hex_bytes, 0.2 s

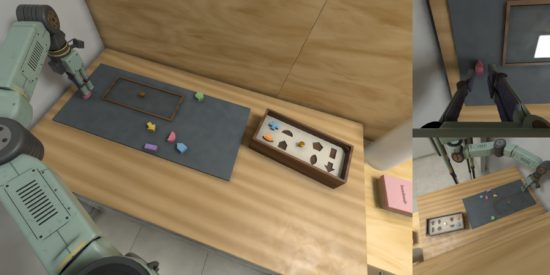R -415 598 538, 1 100 0, 93 -1 -37, 27. Base. Camera 660, 5 87 49, 100 -5 0

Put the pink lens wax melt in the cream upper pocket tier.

7FA7CB83E800800800C63800800800
